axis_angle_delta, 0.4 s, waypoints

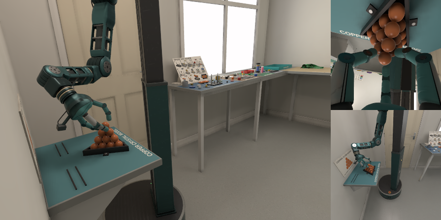R 133 326 99, -58 -26 -77, 20 -96 18, 42, tips 0 -30 153, 26 15 152, -25 15 152. Base. Camera 42 1058 356, -19 -94 -29, -97 22 -6

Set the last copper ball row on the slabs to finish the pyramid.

position: 1.1 0.3 2.0; rotation: -0.35 0.93 -0.11 0.8; gripper: 4.9; thumb: 0.0 -0.6 -0.1; index: 0.5 0.3 0.0; middle: -0.5 0.3 0.0
base: 0.0 0.0 0.0
